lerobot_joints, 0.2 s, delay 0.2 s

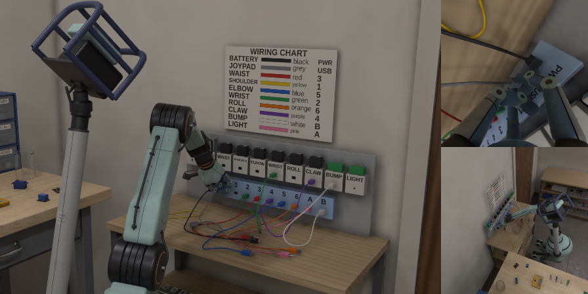R joints -21 14 91 -33 32 44, 629 164 73, 59 -1 -81, 81 -3 59, 21, tips 0 28 102, 13 2 142, -13 3 142. Torso joints 48. Base. Camera -942 -800 652, 83 51 -22, 53 -85 1
{"j1.pos": -20.8, "j2.pos": 14.0, "j3.pos": 90.7, "j4.pos": -32.7, "j5.pos": 31.7, "j6.pos": 44.1, "grip.pos": 14, "thumb_x.pos": 0.0, "thumb_y.pos": 28.4, "thumb_z.pos": 102.2, "index_x.pos": 12.8, "index_y.pos": 2.1, "index_z.pos": 142.1, "middle_x.pos": -13.2, "middle_y.pos": 2.8, "middle_z.pos": 142.2, "t1.pos": 47.6, "forward.pos": 0.0, "left.pos": 0.0, "turn_left.pos": 0.0}

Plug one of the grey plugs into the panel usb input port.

{"j1.pos": -20.2, "j2.pos": 15.7, "j3.pos": 88.0, "j4.pos": -31.1, "j5.pos": 32.3, "j6.pos": 42.1, "grip.pos": 4, "thumb_x.pos": 0.0, "thumb_y.pos": 28.3, "thumb_z.pos": 102.3, "index_x.pos": -5.8, "index_y.pos": 1.0, "index_z.pos": 131.8, "middle_x.pos": 5.5, "middle_y.pos": 1.2, "middle_z.pos": 131.8, "t1.pos": 47.6, "forward.pos": 0.1, "left.pos": 0.0, "turn_left.pos": 0.0}
